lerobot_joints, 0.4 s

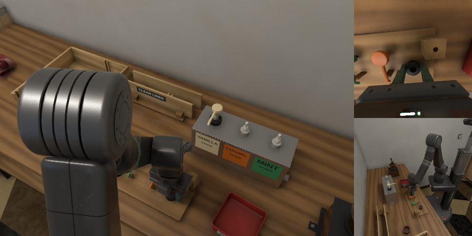R joints -40 40 104 0 36 21, 417 214 25, 0 0 -100, 32 -95 0, 37. Torso joints 449. Camera 184 -73 805, 44 48 -76, 73 -68 -1
{"j1.pos": -39.9, "j2.pos": 40.3, "j3.pos": 103.8, "j4.pos": 0.2, "j5.pos": 35.9, "j6.pos": 21.1, "grip.pos": 34, "t1.pos": 449.1}

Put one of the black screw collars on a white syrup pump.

{"j1.pos": -39.8, "j2.pos": 38.3, "j3.pos": 103.4, "j4.pos": 0.2, "j5.pos": 38.4, "j6.pos": 17.0, "grip.pos": 30, "t1.pos": 449.2}
